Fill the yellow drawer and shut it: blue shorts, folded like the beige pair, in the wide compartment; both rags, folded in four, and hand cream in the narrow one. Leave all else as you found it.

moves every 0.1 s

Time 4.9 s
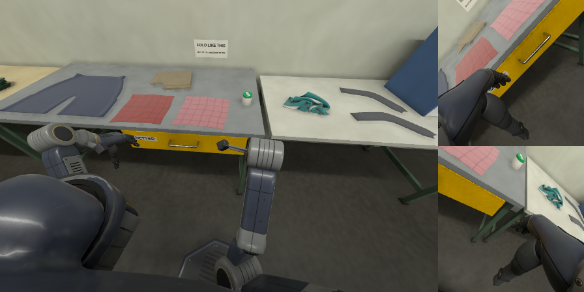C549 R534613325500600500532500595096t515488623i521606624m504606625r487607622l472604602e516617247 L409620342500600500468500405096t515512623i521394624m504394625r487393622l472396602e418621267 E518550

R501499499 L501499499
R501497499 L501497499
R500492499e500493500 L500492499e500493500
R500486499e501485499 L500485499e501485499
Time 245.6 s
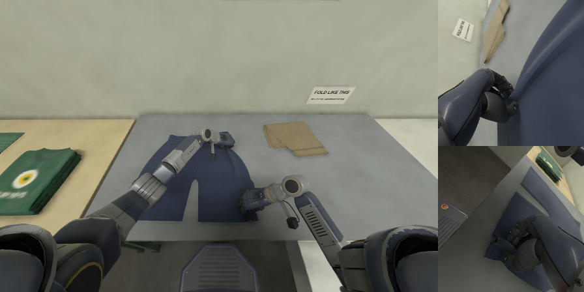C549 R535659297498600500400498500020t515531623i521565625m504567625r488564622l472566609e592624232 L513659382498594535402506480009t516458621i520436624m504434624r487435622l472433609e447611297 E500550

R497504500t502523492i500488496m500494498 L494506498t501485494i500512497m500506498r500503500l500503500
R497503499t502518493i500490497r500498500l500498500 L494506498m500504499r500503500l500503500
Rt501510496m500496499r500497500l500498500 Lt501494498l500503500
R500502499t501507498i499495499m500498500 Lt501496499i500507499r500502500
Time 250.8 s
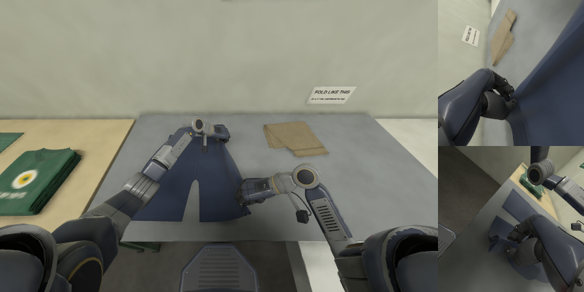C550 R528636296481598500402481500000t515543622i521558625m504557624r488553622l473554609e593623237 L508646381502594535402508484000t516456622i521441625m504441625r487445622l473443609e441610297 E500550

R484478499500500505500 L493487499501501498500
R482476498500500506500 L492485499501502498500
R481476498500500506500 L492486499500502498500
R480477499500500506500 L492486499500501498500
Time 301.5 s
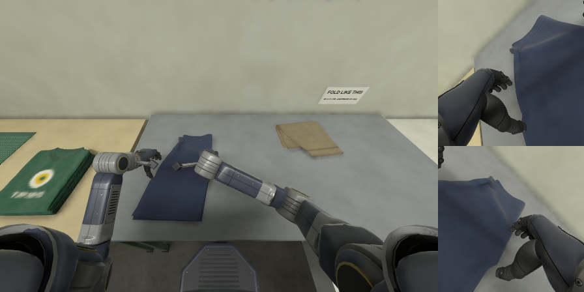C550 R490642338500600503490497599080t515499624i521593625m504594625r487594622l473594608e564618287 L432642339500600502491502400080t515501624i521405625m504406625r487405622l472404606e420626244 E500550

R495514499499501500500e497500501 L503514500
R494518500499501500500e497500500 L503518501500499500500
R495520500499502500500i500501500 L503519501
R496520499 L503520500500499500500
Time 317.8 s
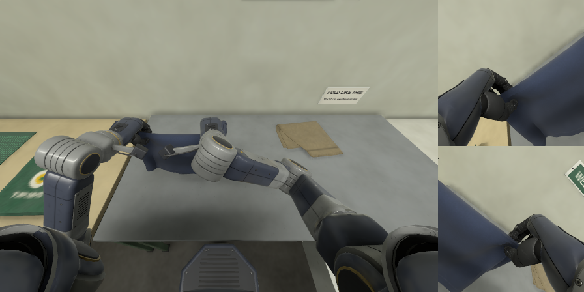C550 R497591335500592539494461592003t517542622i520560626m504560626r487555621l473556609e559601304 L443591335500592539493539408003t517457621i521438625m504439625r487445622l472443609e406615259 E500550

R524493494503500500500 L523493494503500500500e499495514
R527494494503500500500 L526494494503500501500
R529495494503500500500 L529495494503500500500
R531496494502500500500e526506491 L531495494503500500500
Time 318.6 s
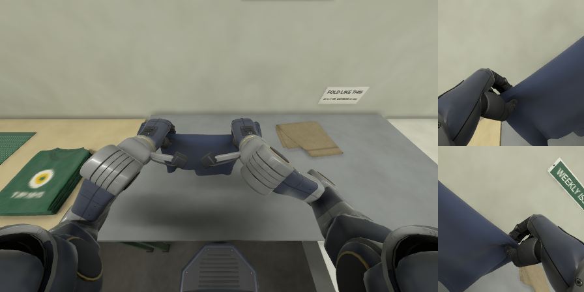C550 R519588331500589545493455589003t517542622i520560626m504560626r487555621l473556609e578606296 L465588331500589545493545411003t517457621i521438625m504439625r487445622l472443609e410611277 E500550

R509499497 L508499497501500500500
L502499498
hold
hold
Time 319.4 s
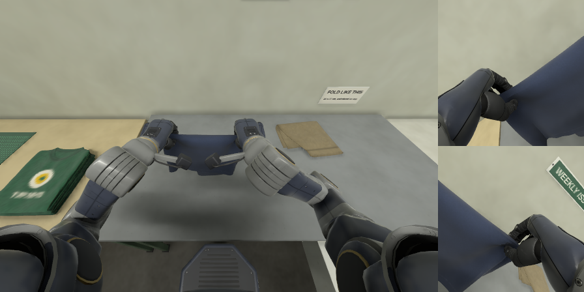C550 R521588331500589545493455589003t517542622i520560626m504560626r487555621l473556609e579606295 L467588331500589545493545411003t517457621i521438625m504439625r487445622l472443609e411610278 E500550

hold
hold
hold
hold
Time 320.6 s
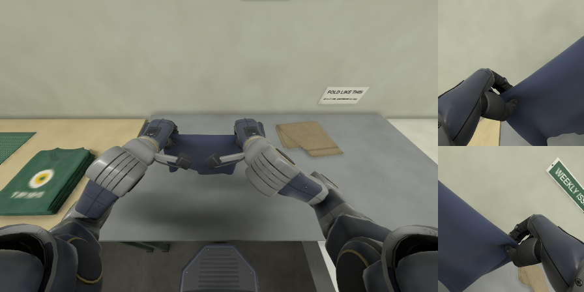C550 R521588331500589546493454589003t517542622i520560626m504560626r487555621l473556609e580606294 L467588331500589545493545411003t517457621i521438625m504439625r487445622l472443609e411610279 E500550

hold
hold
hold
hold
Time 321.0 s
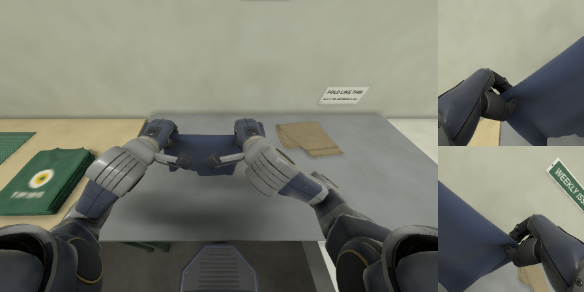C550 R521588331500589546493454589003t517542622i520560626m504560626r487555621l473556609e580606294 L467588331500589545493545411003t517457621i521438625m504439625r487445622l472443609e411610279 E500550

hold
hold
hold
hold
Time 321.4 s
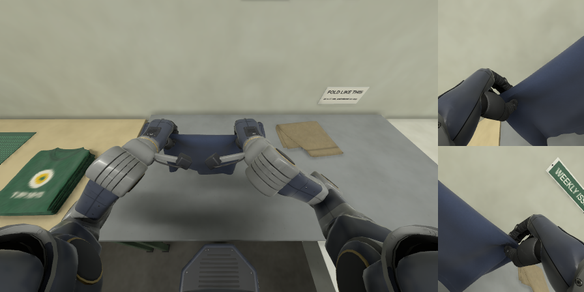C550 R521588331500589546493454589003t517542622i520560626m504560626r487555621l473556609e580606294 L467588331500589545493545411003t517457621i521438625m504439625r487445622l472443609e411610279 E500550

hold
B498499500
B493495500
B484489500
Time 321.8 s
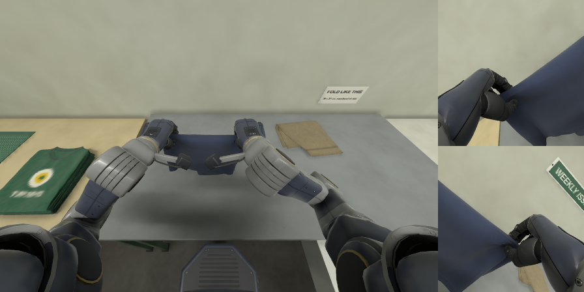C550 R521588331500589545493455589003t517542622i520560626m504560626r487555621l473556609e580606294 L467588331501589545493545411003t517457621i521438625m504439625r487445622l472443609e411610278 E500550

B475482500
R504498494 B467477500
B460472500
B454468500
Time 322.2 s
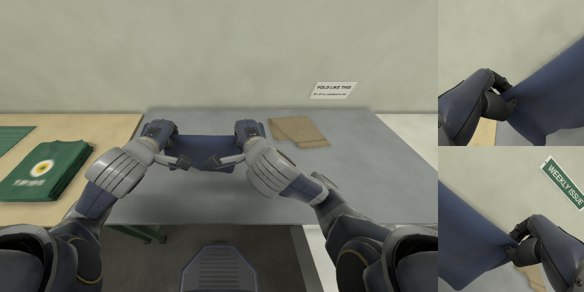C550 R521588330500589546493454589003t517542622i520560626m504560626r487555621l473556609e578607296 L467588330500589546493545411003t517457621i521438625m504439625r487445622l472443609e409610281 E500550

B450465501
B447463501
B446462500
B446462500
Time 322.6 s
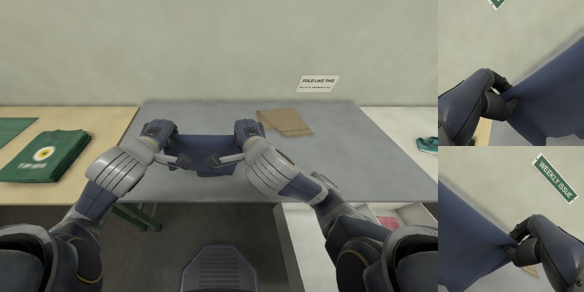C550 R521588331500589546493454589003t517542622i520560626m504560626r487555621l473556609e578607297 L467588331500589545493545411003t517457621i521438625m504439625r487445622l472443609e409610282 E500550

B448463500
B451465500
B455469500
B461473500
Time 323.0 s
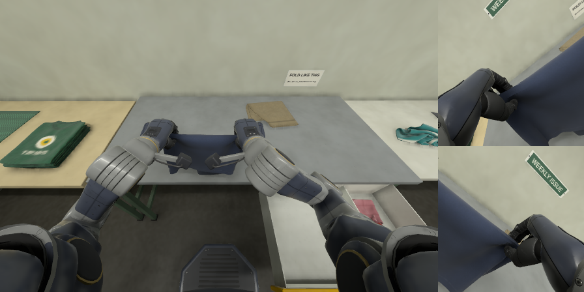C549 R521588331500589546493454589003t517542622i520560626m504560626r487555621l473556609e578607297 L467588331500589545493545411003t517457621i521438625m504439625r487445622l472443609e409611281 E500550

B469478500
B477484500
B485490500
B494495500
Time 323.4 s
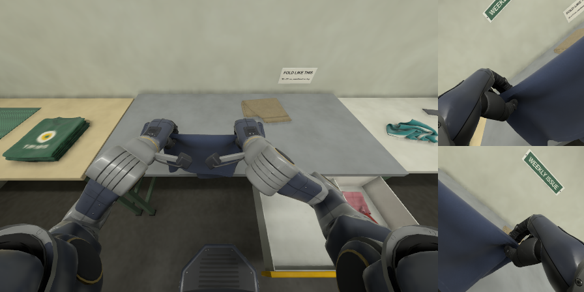C549 R521588332500589546493454589003t517542622i520560626m504560626r487555621l473556609e579607296 L467588332500589546493545411003t517457621i521438625m504439625r487445622l472443609e410611280 E500550

B499495500
B500488500
B500478500
B499469501
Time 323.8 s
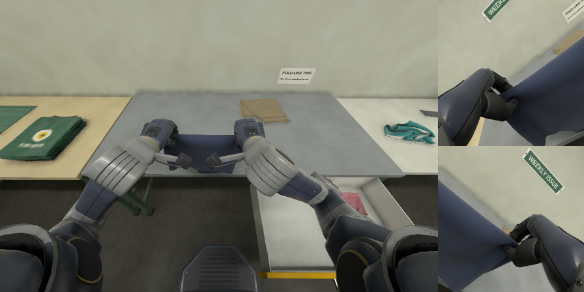C550 R522588331500589546493454589003t517542622i520560626m504560626r487555621l473556609e580607294 L467588331501589545493545411003t517457621i521438625m504439625r487445622l472443609e411610278 E500550

B498461501
B497454500
B498448500
B498442501
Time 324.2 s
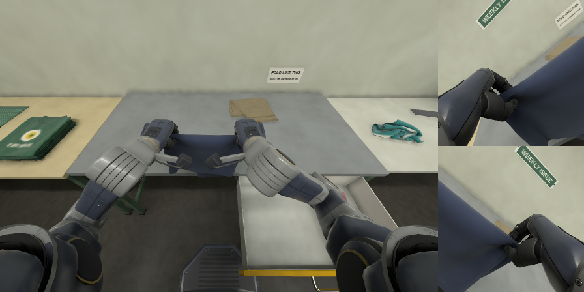C550 R521588331500589546493454589003t517542622i520560626m504560626r487555621l473556609e577607294 L467588331500589546493545411003t517457621i521438625m504439625r487445622l472443609e408610279 E500550

B497438501
B497434501
B497432501
B497431501
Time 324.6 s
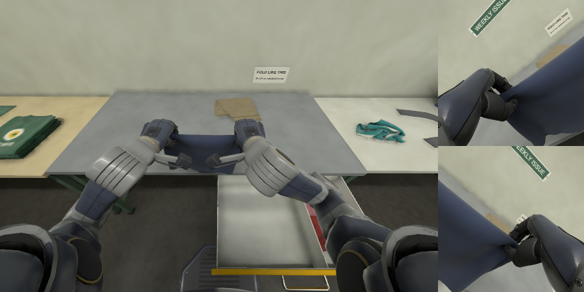C550 R521588331500589546493454589003t517542622i520560626m504560626r487555621l473556609e576607294 L467588331500589545493545411003t517457621i521438625m504439625r487445622l472443609e407610279 E500550

B497432500
B497434500
B497437501
B498440501
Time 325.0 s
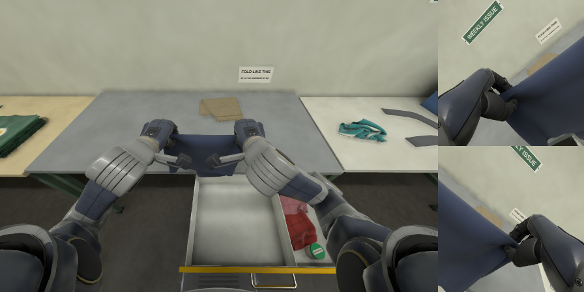C550 R521588331500589546493454589003t517542622i520560626m504560626r487555621l473556609e579607294 L467588331500589545493545411003t517457621i521438625m504439625r487445622l472443609e410610278 E500550

B498445500
B498451500
B498459501
B499467501
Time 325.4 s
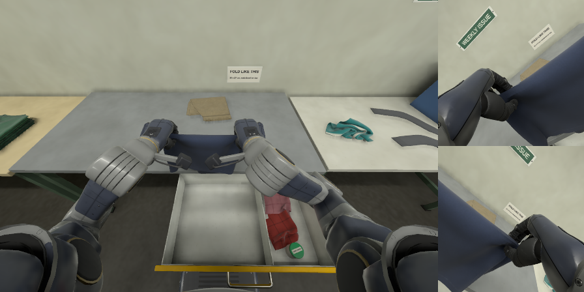C550 R520588331499589546493454589003t517542622i520560626m504560626r487555621l473556609e577607294 L466588331500589545493545411003t517457621i521438625m504439625r487445622l472443609e408610279 E500550

B499475500
B499483500
B499492500
hold
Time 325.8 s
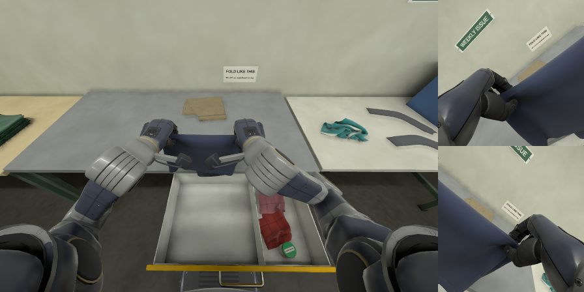C550 R520588331500589546493454589003t517542622i520560626m504560626r487555621l473556609e579607294 L466588331500589545493545411003t517457621i521438625m504439625r487445622l472443609e410611278 E500550

hold
hold
hold
hold
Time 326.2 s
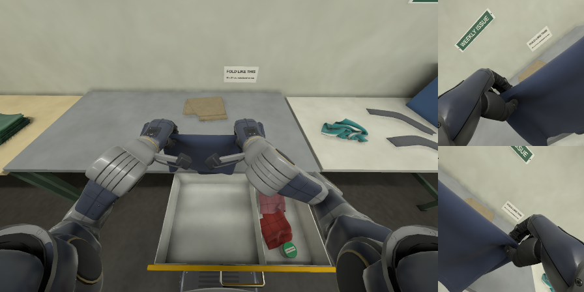C550 R521588331500589546493454589003t517542622i520560626m504560626r487555621l473556609e580607294 L467588331500589545493545411003t517457621i521438625m504439625r487445622l472443609e411610279 E500550

hold
hold
hold
hold
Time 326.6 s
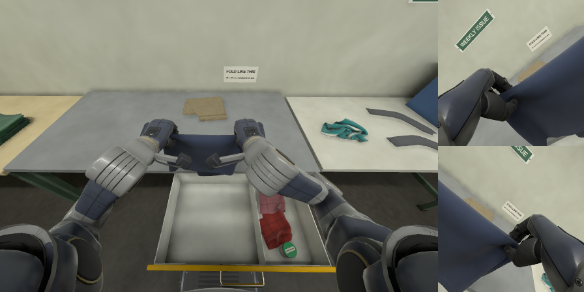C550 R521588331500589546493454589003t517542622i520560626m504560626r487555621l473556609e580607294 L467588331500589545493545411003t517457621i521438625m504439625r487445622l472443609e411610279 E500550

hold
hold
hold
hold
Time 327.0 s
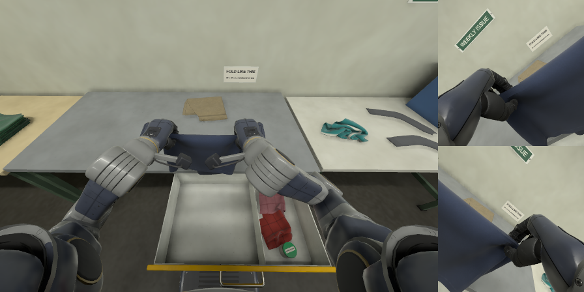C550 R521588331500589546493454589003t517542622i520560626m504560626r487555621l473556609e580607294 L467588331500589545493545411003t517457621i521438625m504439625r487445622l472443609e411610279 E500550

E499506
E499525
E499547
E500558
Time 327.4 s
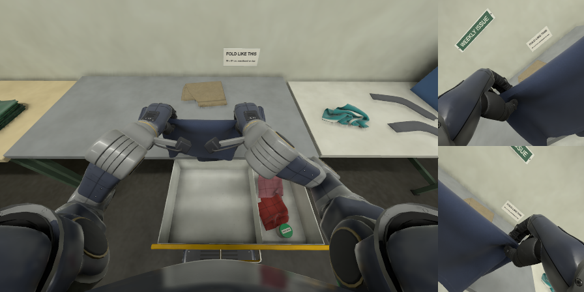C554 R521586332500589546493454589003t517542622i520560626m504560626r487555621l473556609e580605296 L466586332500589545493545411003t517457621i521438625m504439625r487445622l472443609e411609279 E500555

E500547
hold
hold
hold
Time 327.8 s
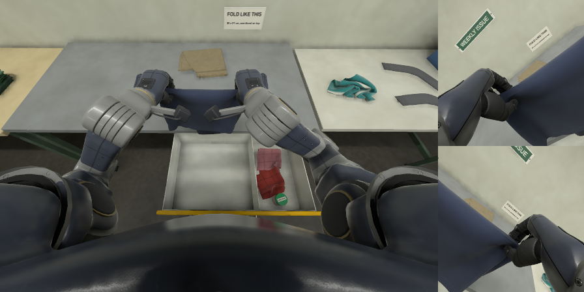C564 R521584335500589546493454589003t517542622i520560626m504560626r487555621l473556609e580602299 L466584335500589545493545411003t517457621i521438625m504439625r487445622l472443609e411606282 E500564

hold
hold
hold
hold
hold
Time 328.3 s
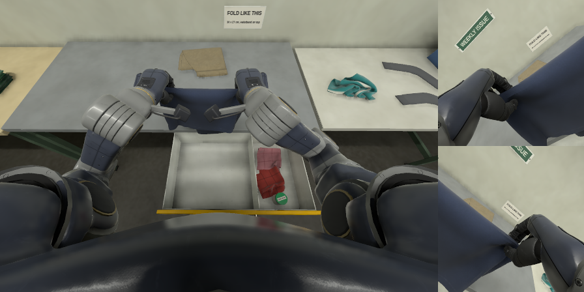C564 R521584335500589546493454589003t517542622i520560626m504560626r487555621l473556609e580602299 L466584335500589545493545411003t517457621i521438625m504439625r487445622l472443609e411606282 E500564

hold
hold
R501498505 L501498505
R503497511 L503497512
R504496519 L504496519501500500500
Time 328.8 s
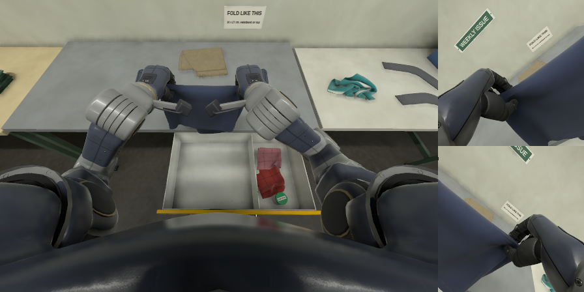C564 R521583339500589546493454589003t517542622i520560626m504560626r487555621l473556609e580602299 L467583339500589545493545411003t517457621i521438625m504439625r487445622l472443609e411605284 E500564

R505495524501500500500 L505495525
R505495526 L505495527501501500500
R505495527 L505495527502501500500e500492510
R505495527502501500500e507495501 L504496527e500492509
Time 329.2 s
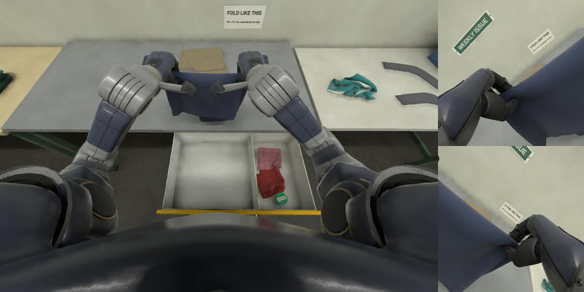C564 R523582349500589546493454589003t517542622i520560626m504560626r487555621l473556609e582601298 L469581350500589546493546412003t517457621i521438625m504439625r487445622l472443609e412602288 E500564

R505496526e507495501 L504496527e502493509
R504497526e505496500 L504497527502500500500e503494509
R504497527e504497502 L504497527
R504498527502500501500e503497501 L504498527
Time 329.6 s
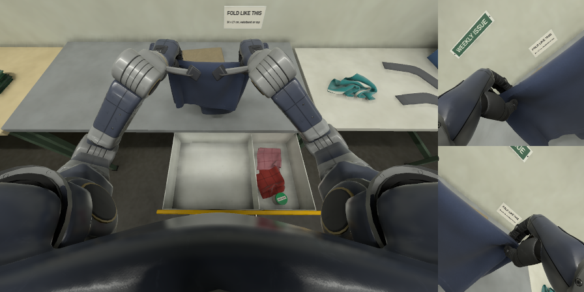C564 R525581363501588547493453588003t517543622i520560626m504560626r487555621l473556609e584599299 L471581364500588548493547412003t517457621i521438625m504439625r487445622l472443609e413599293 E500564

R504498527e503497501 L504499527502501500500
R504499527502500500500e501496502 L503499527
R504499527e500496503 L503499527502500500500
R503500527502500500500e500496504 L503500527
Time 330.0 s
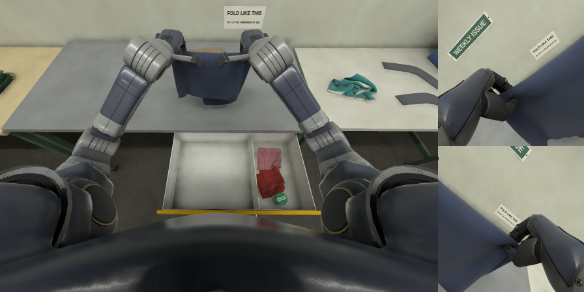C564 R527581375501587549494451587003t517543622i520560626m504560626r487555621l473556609e585597300 L473581376501587549492549413003t517457621i521438625m504439625r487445622l472443609e415596296 E500564

R503500527e501496504 L503501528
R503501527502500500500 L503501528502500500500
R503501527 L503501527
R503502525 L502501524502500500500
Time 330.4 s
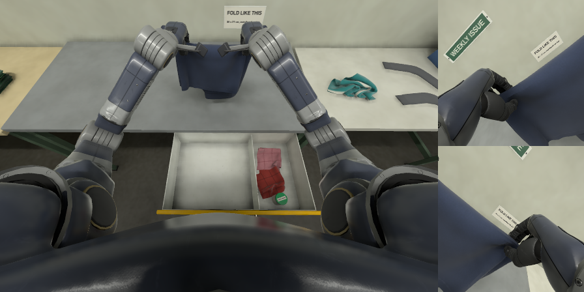C564 R528582388501587550494450586003t517543622i520560626m504560626r487555621l473556609e584594302 L474582388501587550492550414003t517457621i521438625m504439625r487445622l472443609e418594300 E500564

R502501522502500501500 L502501522
R502500517 L501501517
R501500512 L501500511
L500500505
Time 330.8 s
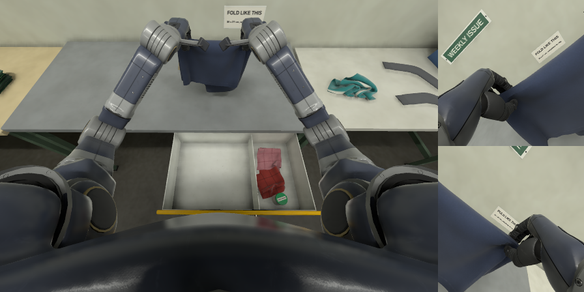C564 R529582395500586551494449586003t517543622i520560626m504560626r487555621l473556609e583593304 L475582395501586551492551414003t517457621i521438625m504439625r487445622l472443609e420592303 E500564

R500499500
hold
L500498498501500500500
hold
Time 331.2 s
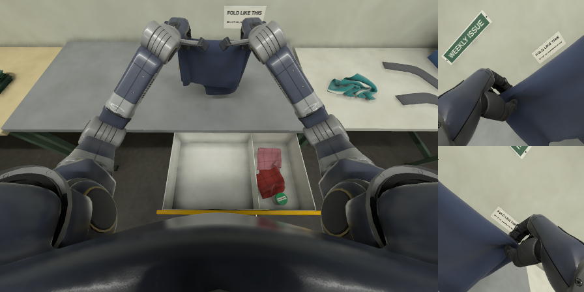C564 R529582395500586551494449586003t517543622i520560626m504560626r487555621l473556609e583593304 L475582396501586551492551415003t517457621i521438625m504439625r487445622l472443609e420592303 E500564

hold
hold
hold
hold
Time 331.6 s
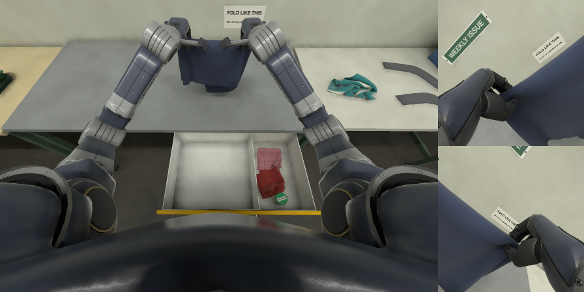C564 R529582395500586551494449586003t517543622i520560626m504560626r487555621l473556609e583593304 L475582396501586551492551415003t517457621i521438625m504439625r487445622l472443609e420592303 E500564

hold
hold
hold
Le509508499
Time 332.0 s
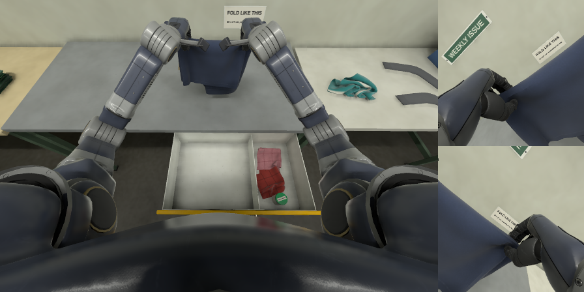C564 R529582395500586551494449586003t517543622i520560626m504560626r487555621l473556609e583593304 L475582396501586552492551415003t517457621i521438625m504439625r487445622l472443609e420592303 E500564

Le517515498
Le520517498
Le521515498
R501501498 L500502498
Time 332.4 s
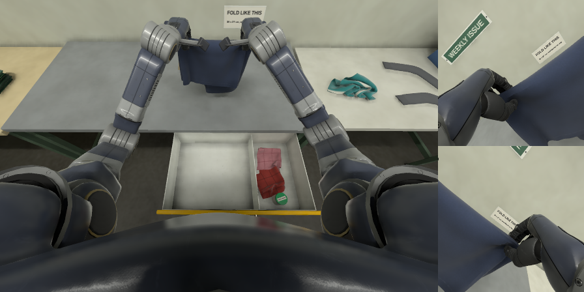C564 R529582395500586551494449586003t517543622i520560626m504560626r487555621l473556609e583593304 L475583396501586551492551414003t517457621i521438625m504439625r487445622l472443609e428599302 E500564

R500506496501500500500 L500506496e507510494
R500512494 L499511494501499500500e503512491
R500517492501500499500 L500517492502499499500
R500519491502500499500e504513488 L500519490
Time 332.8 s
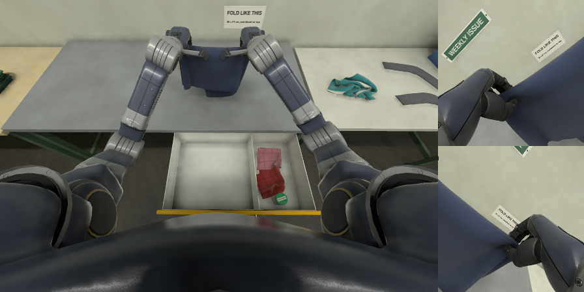C564 R529589393501585552493448585003t517543622i520560626m504560626r487555621l473556609e583597301 L475589393501585553493553415003t517457621i521438625m504439625r487445622l472443609e430604297 E500564

R500519490 L499519489501500500500
R501519489 L500517489
R500518487 L500518488501500500500
R500517486501500500500 L500517486
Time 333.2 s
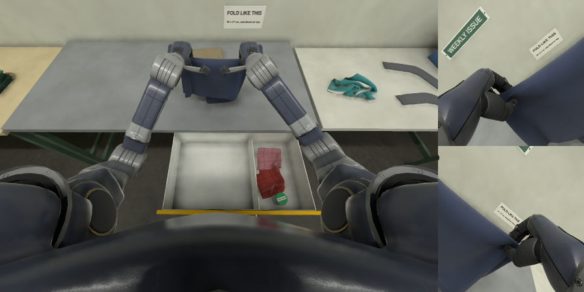C564 R529597388501585553493447584003t517543622i520560626m504560626r487555621l473556609e584604295 L475597389501584554493554416003t517457621i521438625m504439625r487445622l472443609e430611290 E500564

R500517486 L500517485
R500517485 L500517485501500500500
R500517485 L499518485
R500517485501500500500 L500517485
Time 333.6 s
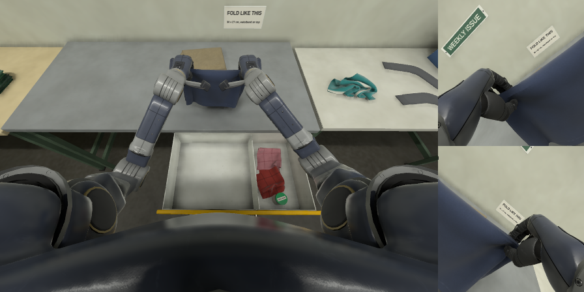C564 R529604383501584554493446584003t517543622i520560626m504560626r487555621l473556609e584610287 L475604384501584554493554416003t517457621i521438625m504439625r487445622l472443609e431618281 E500564

R500517485e501512482 L500517486
R501518486 L500518486501500500500
R501520487501500500500 L500519486
R500519486 L499518486501500500500
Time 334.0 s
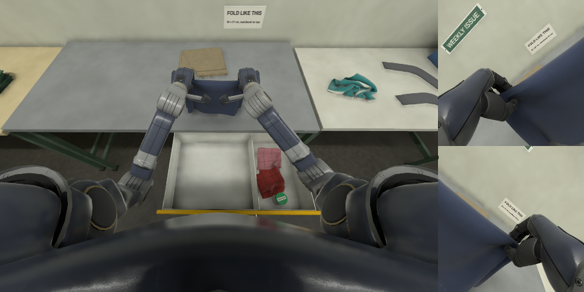C564 R529614377501583555493445583003t517543622i520560626m504560626r487555621l473556609e583616278 L475613378501583555493555417003t517457621i521438625m504439625r487445622l472443609e434623271 E500564

R500516486501500500500 L499516486502500500500
R500512484501500500500 L500512484
R500508481501500500500 L500508482
R500505479 L499505479
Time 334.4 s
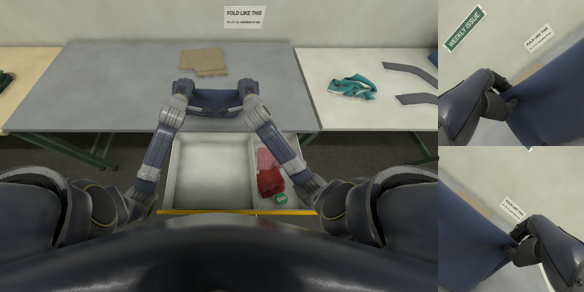C564 R528618370500583556493444582003t517543622i520561626m504560626r487555621l473556609e580622268 L474618371501582557493556418003t517457621i521438625m504439625r487445622l472443609e439627260 E500564

R500504477501500500500e492510473 L500504476501500501500
R500503475e489510470 L500503475
R501503475e482510466 L500503476501500500500
R501505478501500500500e479509465 L500504478
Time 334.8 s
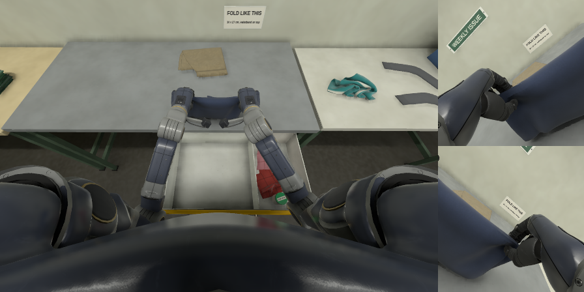C564 R528620360500582557493443582003t517543622i520561626m504560626r487555621l473556609e574627254 L474620361501582558493558419003t517457621i521438625m504439625r487445622l472443609e447629246 E500564

R500504481e486505471 L499505481501500500500
R500503483501500500500e502500482 L499505483
R500505482501500500500 L500506481501500500500
R501509479501500500500 L500508479501500500500e529491467
